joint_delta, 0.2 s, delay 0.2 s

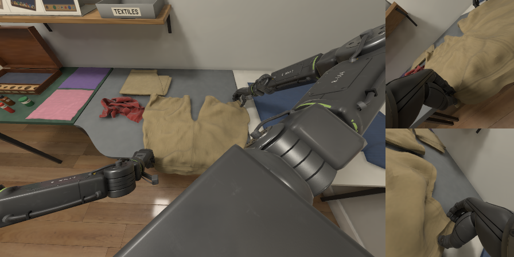R joints 14 108 -64 94 -31 7 138, 348 -608 20, 0 1 -100, 98 -20 -1, 42, tips 12 12 105, 18 66 105, 3 66 106, -11 67 102, -23 69 92. L joints 84 22 -115 127 26 -62 84, 363 -49 21, 3 -3 -100, -73 68 -5, 0, tips 12 -31 105, 19 -44 106, 3 -43 107, -11 -38 102, -23 -40 92. Torso joints 615. Base. Head -41 54. Camera 107 -50 535, 44 -38 -81, -66 -75 0

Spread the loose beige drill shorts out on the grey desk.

R504481491489500494491501t500500500i500500500m500500500r500500500l500500500 L500499500499502500499500t505464480i496523488m501514492r500499501l500500500 B500500500 E501500
